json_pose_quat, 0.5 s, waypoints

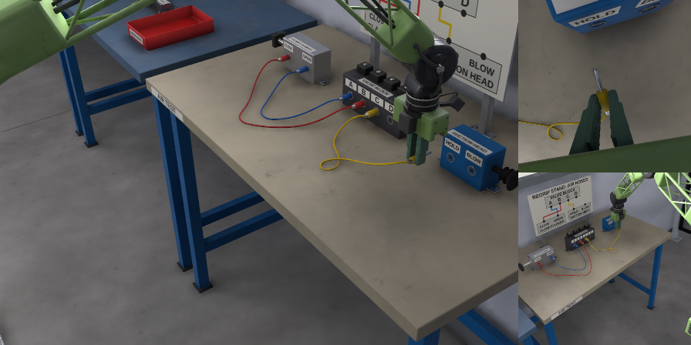R 1017 -267 56, 0 0 -100, 3 -100 0, 14. Base. Camera 194 -1096 853, 39 72 -58, 86 -51 -5
{"arm": {"position": [1.017, -0.267, 0.056], "rotation": [0.001, -1.000, -0.014, 0.000], "gripper": 0.014}, "base": [0.000, 0.000, 0.000]}

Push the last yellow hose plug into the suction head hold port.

{"arm": {"position": [1.049, -0.268, 0.031], "rotation": [0.001, -1.000, -0.014, 0.001], "gripper": 0.000}}
